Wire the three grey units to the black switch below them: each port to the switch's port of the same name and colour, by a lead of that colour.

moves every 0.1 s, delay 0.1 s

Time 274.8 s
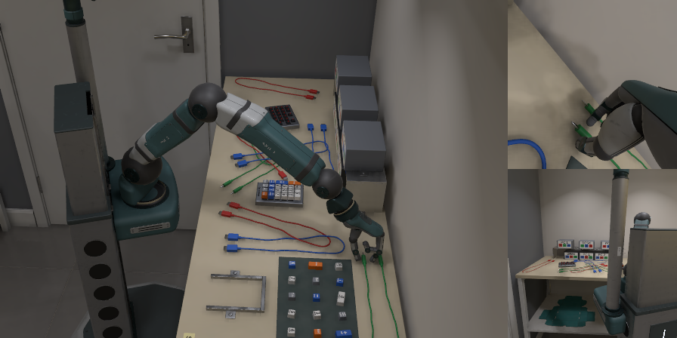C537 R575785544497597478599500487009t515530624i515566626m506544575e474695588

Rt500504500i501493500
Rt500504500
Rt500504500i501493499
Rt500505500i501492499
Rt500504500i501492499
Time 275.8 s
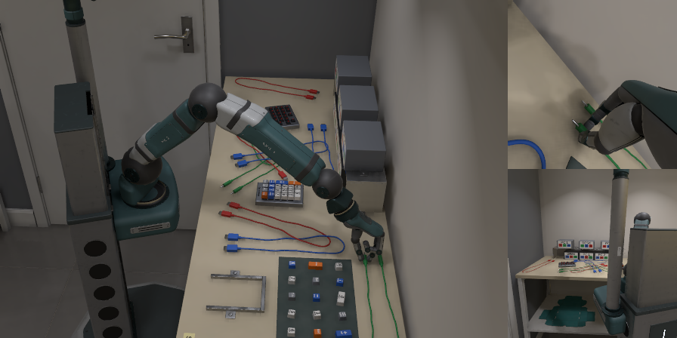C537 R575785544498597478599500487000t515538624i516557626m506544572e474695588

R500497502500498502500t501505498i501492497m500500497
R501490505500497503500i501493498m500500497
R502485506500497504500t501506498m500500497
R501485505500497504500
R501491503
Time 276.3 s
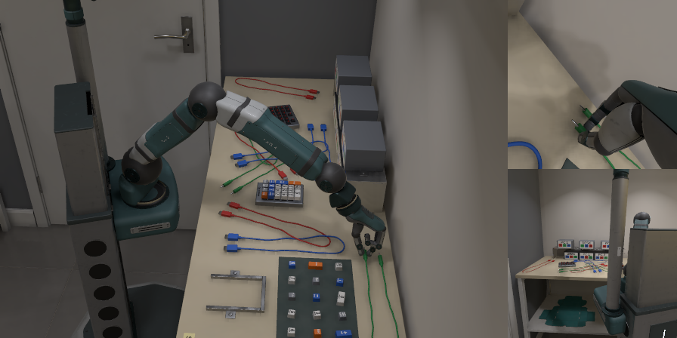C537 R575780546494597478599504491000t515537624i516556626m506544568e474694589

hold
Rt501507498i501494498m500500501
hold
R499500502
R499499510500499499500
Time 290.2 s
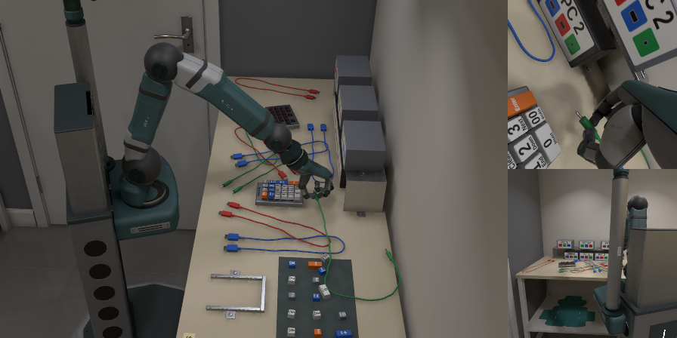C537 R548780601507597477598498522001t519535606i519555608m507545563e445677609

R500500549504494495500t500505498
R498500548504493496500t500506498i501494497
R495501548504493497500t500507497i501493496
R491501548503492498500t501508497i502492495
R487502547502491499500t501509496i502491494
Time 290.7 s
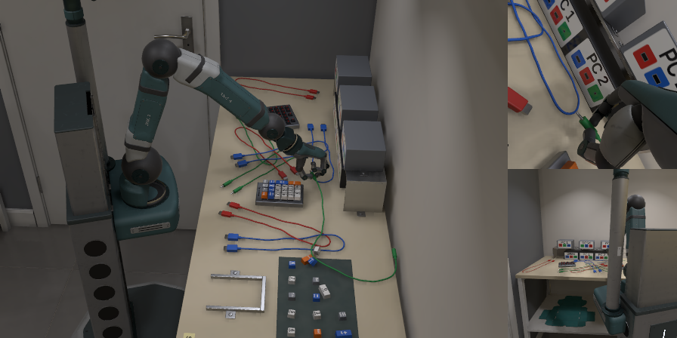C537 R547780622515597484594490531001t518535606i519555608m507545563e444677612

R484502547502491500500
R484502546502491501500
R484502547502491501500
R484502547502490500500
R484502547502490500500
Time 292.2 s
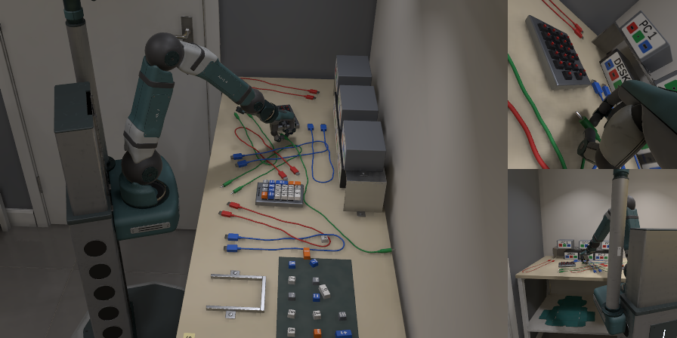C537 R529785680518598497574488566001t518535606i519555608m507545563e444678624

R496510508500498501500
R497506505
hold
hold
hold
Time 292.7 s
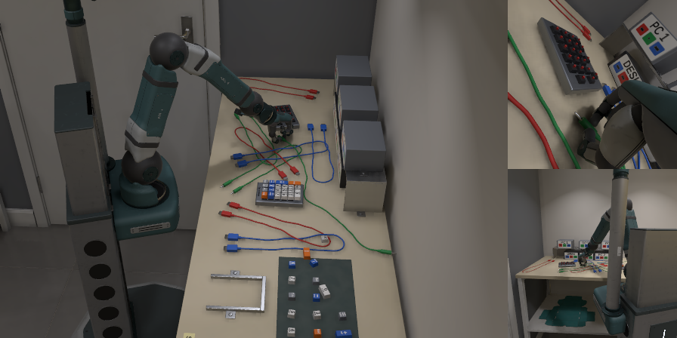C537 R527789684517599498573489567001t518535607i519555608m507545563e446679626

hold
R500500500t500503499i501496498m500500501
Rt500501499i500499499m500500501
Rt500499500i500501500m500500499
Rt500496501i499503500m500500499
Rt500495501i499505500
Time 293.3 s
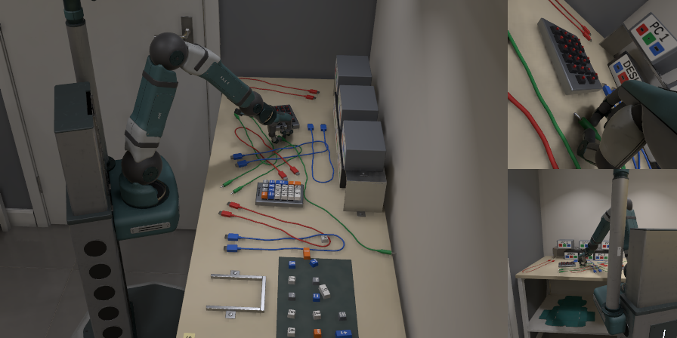C537 R527788684517599498573489567002t518534607i519556608m507545563e446679626

Rt499491500i499511500m500499505
Rt499496500i499508500m500498507
Rt499499499m500498507
R500499500m499500506
R500493500m499500505
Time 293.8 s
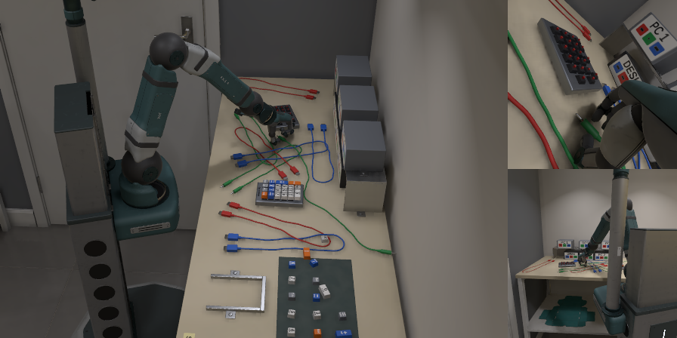C537 R527788684517599498573489567013t517527607i517566608m507543570e446679626

R500486500
R500479500m500500502
R500476500
R500477500
R500482500
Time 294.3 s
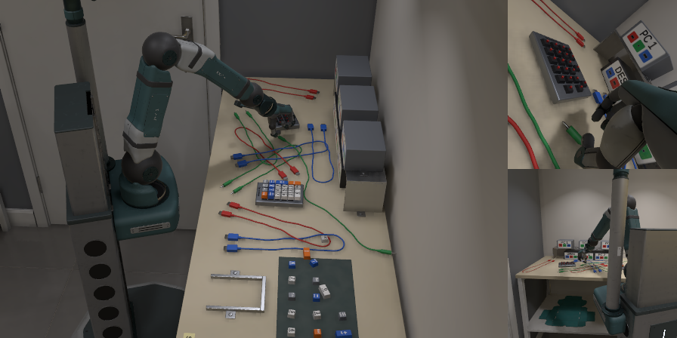C537 R527780684517599498573489567012t517528606i517566608m506543574e442677624

R500490500
R501496500
hold
hold
hold
R500497500e500497500
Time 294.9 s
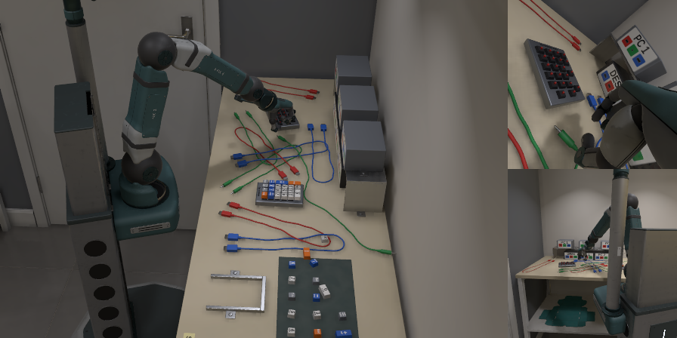C537 R527776684517599498573489567012t517528606i517566608m506543574e440677622

R500492500e500492500
R500485500e500485500
R500480499e500480500
R500475499e498477499
R500472500e497477498
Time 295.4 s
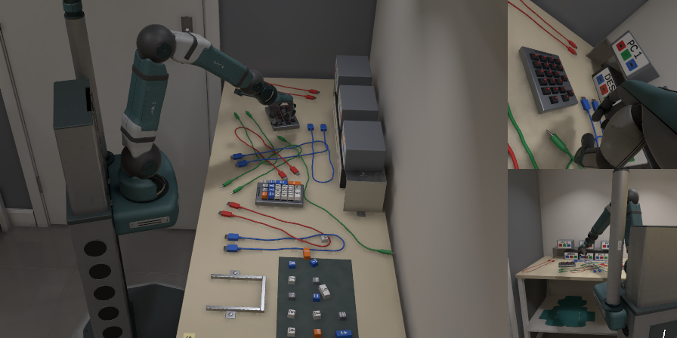C537 R527769684517599498573489567012t517528606i517566608m506543574e440671622

R500475500e498478499
R500478500e500478500
R500479500e501478500
R500478500e500478500
R500480500e500479500
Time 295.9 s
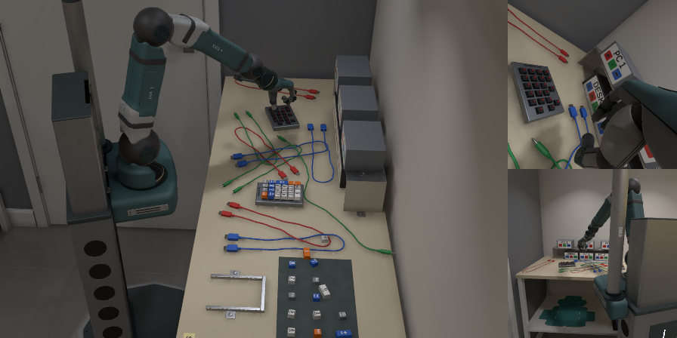C537 R527755684517599498573489567012t517528606i517566608m506543574e439658621

R500479500e500479500
R500478500e500478500
R500478500e500478500
R500479500e500478500
R500480500e500478500
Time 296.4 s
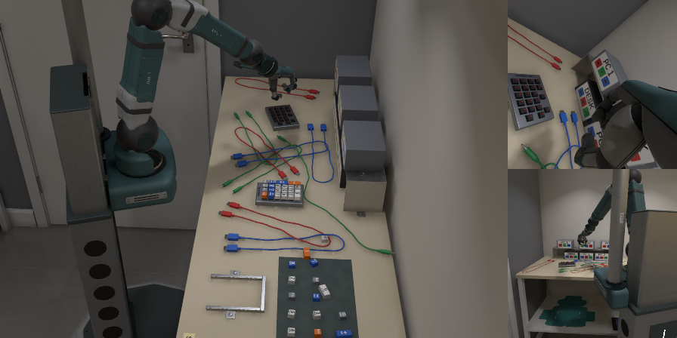C537 R527745684517599498573489567012t517528606i517566608m506543574e439649621

R500479499e500478500
R500478499e500478500
R500478500e500478500
R500479500e501478501
R500483500e503478502
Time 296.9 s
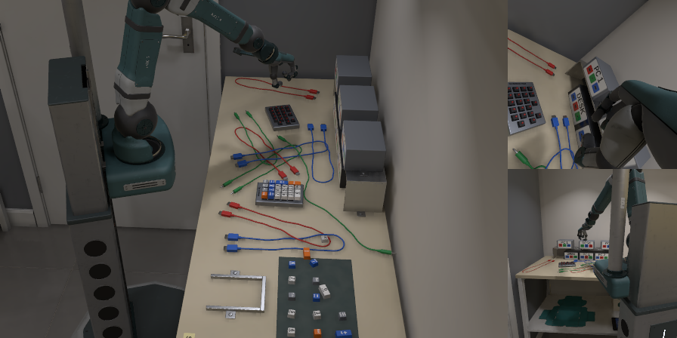C537 R527734684517599498573489567012t517528606i517566608m506543574e439638621

R500489500e503484502
hold
R500499500
hold
hold
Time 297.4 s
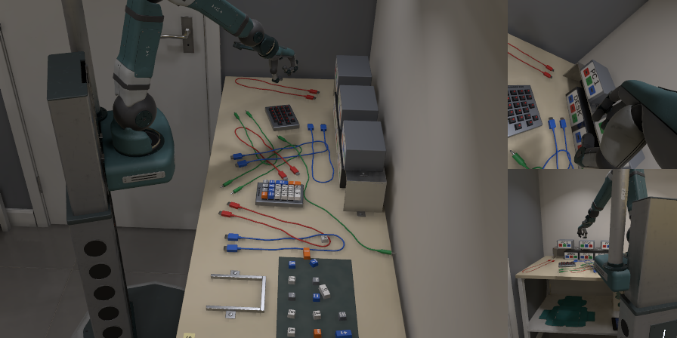C537 R527731684517599498573489567012t517528606i517566608m506543574e440631622

hold
R500502500496496500500
R500506501491491500500
R501511502485485501500
R501514502481480502500
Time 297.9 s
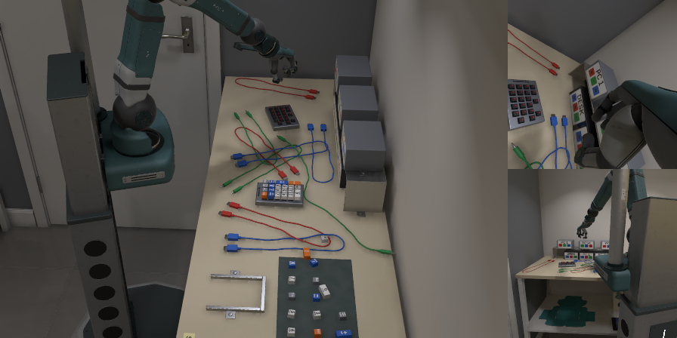C537 R527733684517598488565498576012t517528606i517566608m506543574e442632624

R501516502478475502500
R500518502477471503500
R500520503477470504500
R501520503478468505500
R501520502479467506500
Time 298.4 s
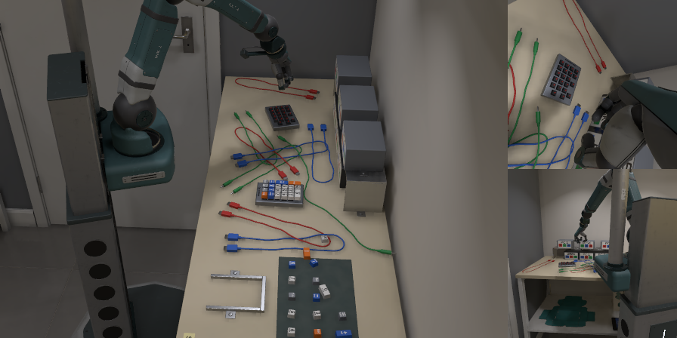C537 R528742684525589461520535592012t517528606i517566608m506543574e453637633

R500520502481467507500
R500520502483466508500
R500520502484465509500
R500520502485465510500
R500521502487465512500
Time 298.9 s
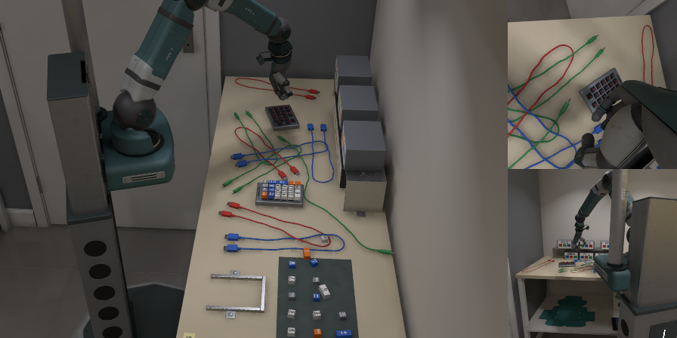C537 R528751684538580454467558574012t517528606i517566608m506543574e461644641

R500521501488465513500
R500521501490465514500
R500520501492466515500
R500520501493466517500
R501521501494466519500
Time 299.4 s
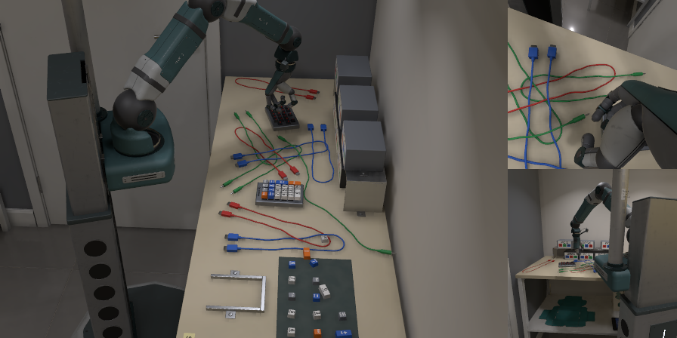C537 R529762685543583465420553527012t517528606i517566608m506543574e471656650

R501521501496467520500
R500521501498467521500
R499520501500469522500
R500519501501472522500
R500517502502476521500
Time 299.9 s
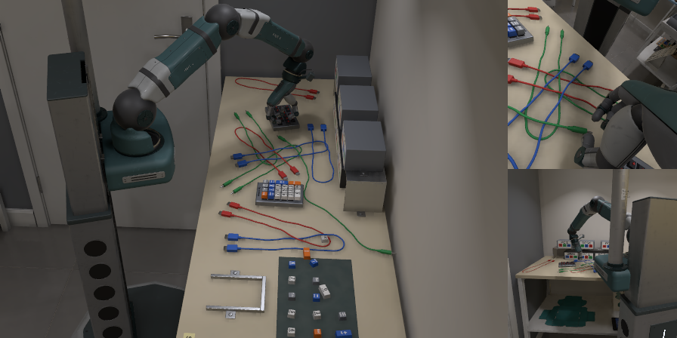C537 R528773686525595483406519473012t517528606i517566608m506543574e481672657

R500514501502482517500
R499510501502488512500
R500505501501494506500
R500501501501498502500
hold
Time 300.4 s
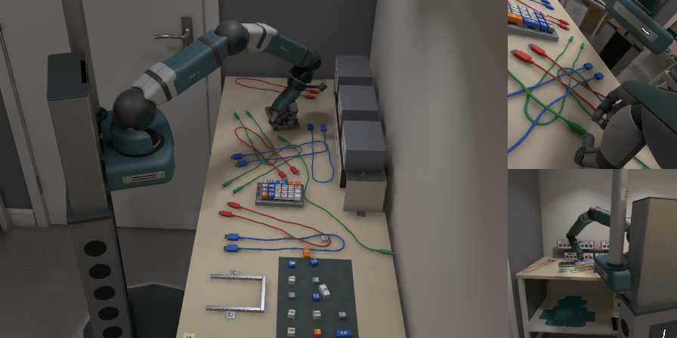C537 R528778687506599489413500451012t517528606i517566608m506543574e486686661

hold
R497506496499502499500
R495512493498503499500
R495515492498503499500
R496515494498503499500
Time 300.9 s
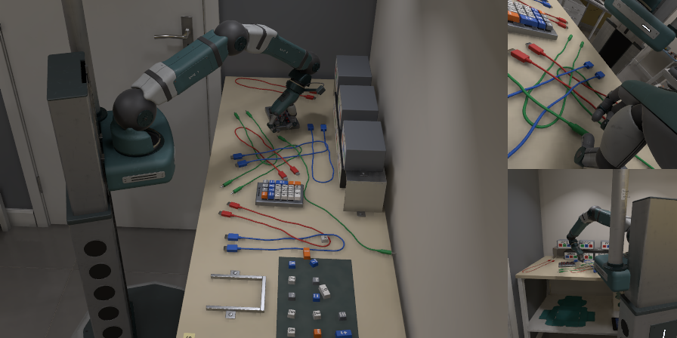C537 R526782685506599487411500454012t517528606i517566608m506543574e486686661

R498513496
R499512498
R500511499
R500511500
R500507500
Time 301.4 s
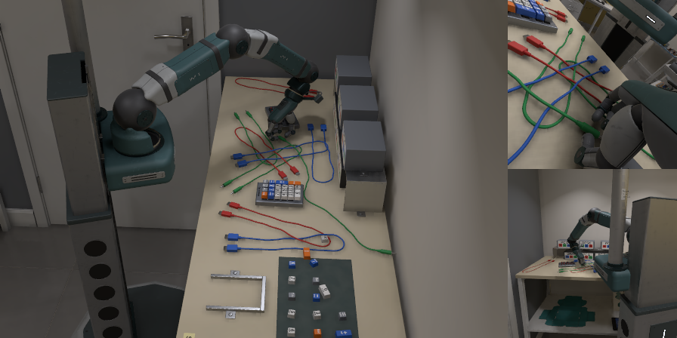C537 R525788684507599486411500455012t517528606i517566608m506543574e487689661

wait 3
R500501500
hold
R500501500
hold
hold
Rt501505500i501495500
hold
Ri500495500
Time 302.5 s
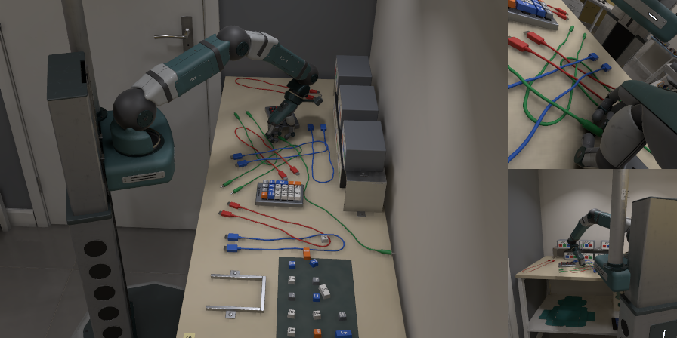C537 R525790684507599486411500455011t517528606i518566608m506543574e487690661

Rt500502500i500495500
Ri501495500
Rt500498500i501495500
Rt500496500i501495500
Ri500495500
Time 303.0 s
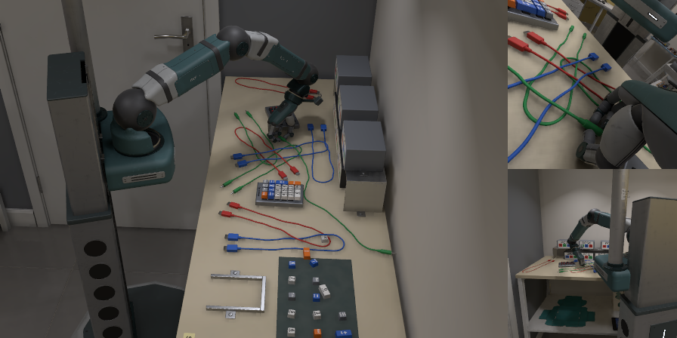C537 R525790684507599486411500455003t518533606i519558608m506543574e487690661

Ri500495500
Rt500501500i500499499
Rt500506499i500498498m500500498
Rt500509497i501495496m500500497
R500495499500501500500t500508497i501494496m500500497
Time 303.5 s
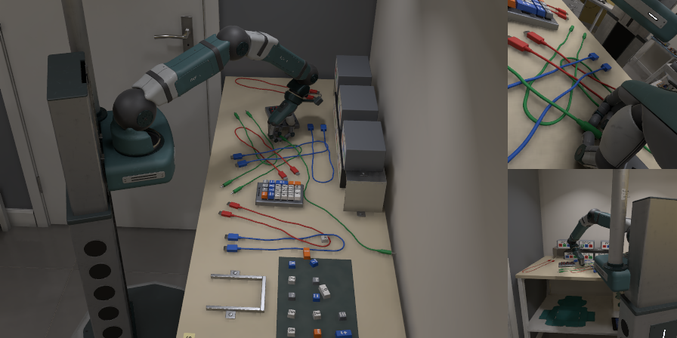C537 R525790684507599486411500455003t518531606i519554607m506543574e487690661

R500485499500501499500t501508497i502491496m500500497
R501475500499506494500t500504498i501493497m500500497
R502468500496514488500t500501499i500495498m500500497
R502468501495521483500m500500497
R503473501495525481500t500502498m500500497
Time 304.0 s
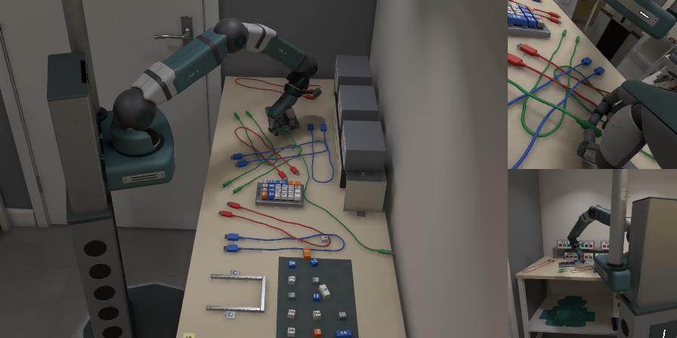C537 R526779684516597481406509467000t518534606i519554608m506544568e484678659

R503481500496527481500t500504498i501494497m500500497
R503487500497528481500t500505497i501493496m500500497
R503492500499528482500t500503498i501494497
R503494500500528483500t500502498i501495497m500501498
R504496500501529484500
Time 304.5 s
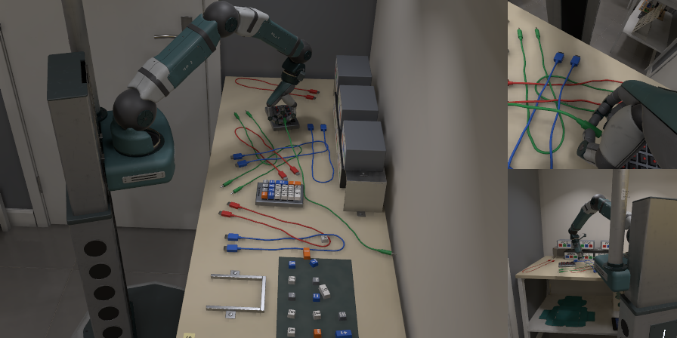C537 R528771684533588465408538507000t518534606i519554608m506544564e479669656

R504497499501530485500
R503498499502530486500
R503498499503530487500
R503498499505531487500
R504498499506531488500
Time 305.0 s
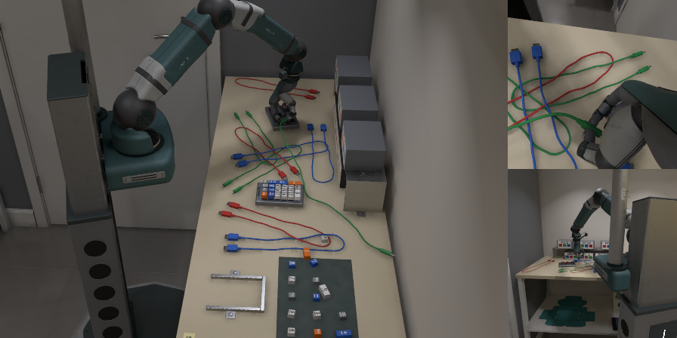C537 R530770683532580449436558551001t518534606i519554608m506545563e476662652

R504499499506531489500i501494497
R503500499507531490500
R503500500508531491500i501494496
R502499500509531491500t500503498i502493496
R502500499510531492500t500504497i502492495
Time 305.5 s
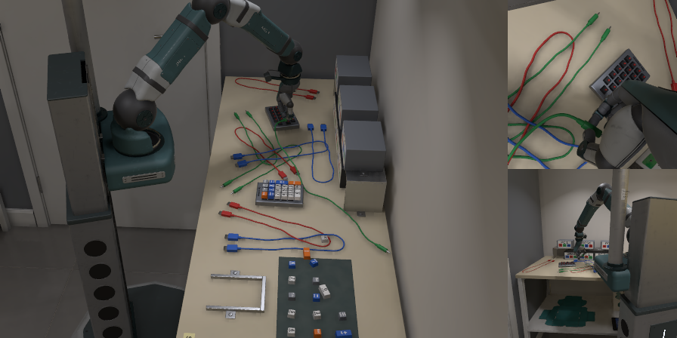C537 R531769682517581444486558580001t518534606i519554608m506545563e473656648

R503501499511531493500t500505497
R503501499512530493500t500506496i501491494
R502502500513530494500
R502503499514530495500
R502504499515530495500
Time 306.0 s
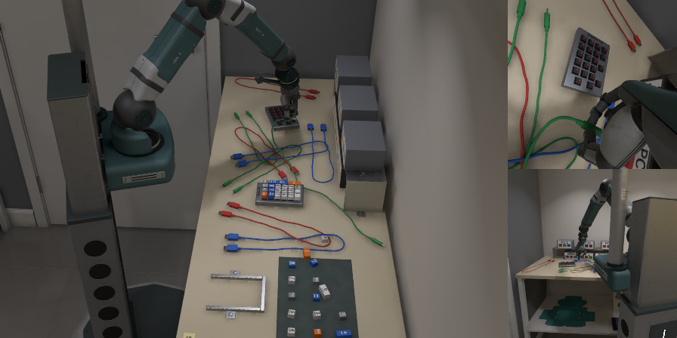C537 R532770683500590457538540583000t517534606i521554608m506545563e470651643

R502506499516529495500
R502509499517528496500
R502513499518528497500
R502520499519527498500
R502523498517524498500
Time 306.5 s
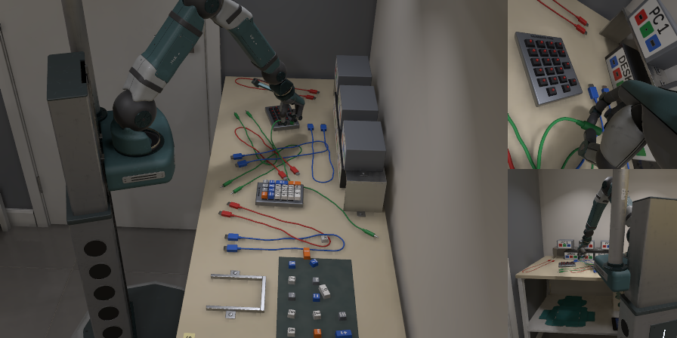C537 R532774683492599487578514561000t517535606i522554608m506545563e470649640

R501523499515518498500t502505497i499492495
R501520499511513499500t502502499i499494497
R500518499508509500500t502500500i499495498
R501516499505506500500t501501499i500495497
R500515500
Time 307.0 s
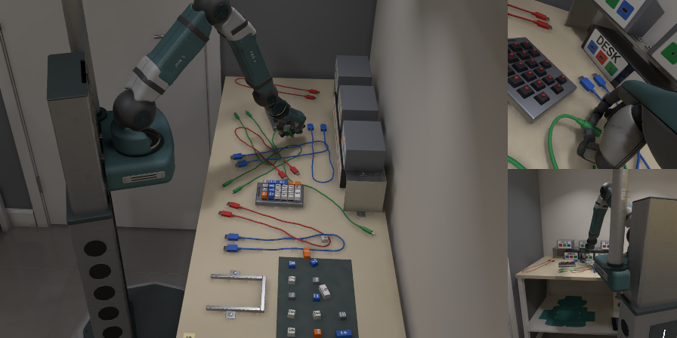C537 R533786684494599513594501534001t519534607i520555609m506545563e477656643

R500512500
hold
hold
Rt500502498i501494497
Rt500503498i501493497
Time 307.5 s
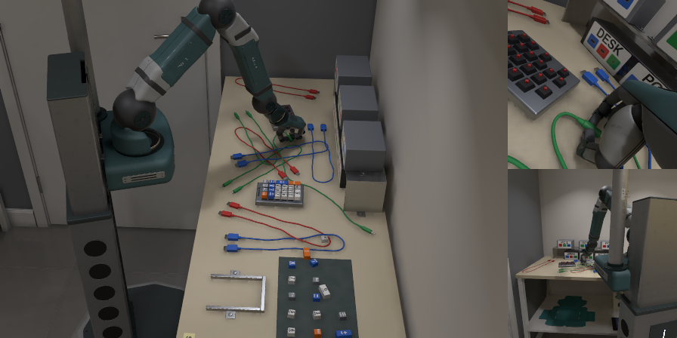C537 R533790684494599515594500533001t519534606i519554608m506545563e478658644

R500501500499498499500i501494497
R500501500497494498500
R500501500493490496500
R500501500491486495500
R500500500488482494500t499502499i501495498
